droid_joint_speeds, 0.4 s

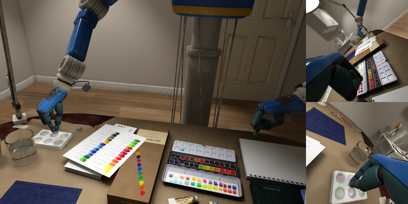R joints 2 55 -33 78 13 -36 73, 465 -500 59, 1 0 -100, 85 -53 0, 0, tips 14 39 125, 16 53 126, 6 45 63. L joints 23 56 -57 90 116 -33 -82, 458 168 141, 7 -25 -97, -26 93 -26, 0, tips 21 -44 80, 18 -48 125, 7 -44 75. Torso joints 808. Camera 1055 -31 506, -88 -17 -45, -20 98 3

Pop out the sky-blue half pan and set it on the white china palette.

[0.02, -0.04, -0.01, -0.08, -0.02, 0.04, -0.01, 1.00, 0.000, 0.000, 0.000, 0.000, 0.000, 0.000, 0.000, 0.000, 0.000, 0.00, 0.00, 0.00, 0.00, 0.00, 0.00, 0.00, 1.00, 0.000, 0.000, 0.000, 0.000, 0.000, 0.000, 0.000, 0.000, 0.000, 0.000]
